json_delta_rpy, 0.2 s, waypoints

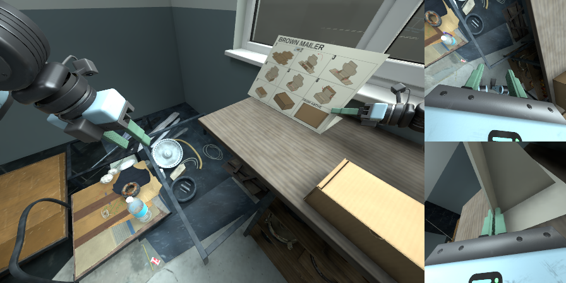R 706 -470 850, 66 67 -34, 49 -73 -48, 3. L 471 179 921, 25 -23 -94, -7 -97 22, 50. Base. Head 0 45. Camera 243 0 1149, 71 0 -71, 0 -100 0

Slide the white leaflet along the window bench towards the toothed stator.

{"right": {"position": {"x": -24.2, "y": -16.0, "z": -1.8}, "rotation": {"roll": -1.0, "pitch": 0.0, "yaw": 1.5}, "grip": 0.00}, "left": {"position": {"x": 0.0, "y": -0.3, "z": 0.1}}, "base": {"forward": -0.2, "left": 0.7, "turn_left": 0.0}, "head": {"pan": -0.5, "tilt": -0.3}}
